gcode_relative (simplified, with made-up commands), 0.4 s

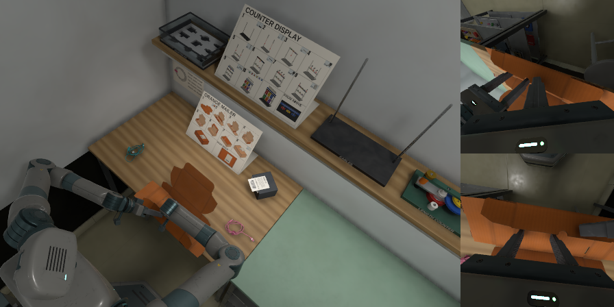R 535 43 837, 21 0 -98, 1 100 0, 70. L 485 139 863, 53 -50 -69, -1 81 -59, 0. Base. Camera 145 -397 2308, 49 30 -82, 64 -76 11

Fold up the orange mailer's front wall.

T1 G91 G1 X0.0 Y0.0 Z0.0 A0.0 B0.0 C0.0 S70.0
T2 G91 G1 X-53.1 Y2.3 Z15.0 A0.7 B2.7 C-2.2 S3.4
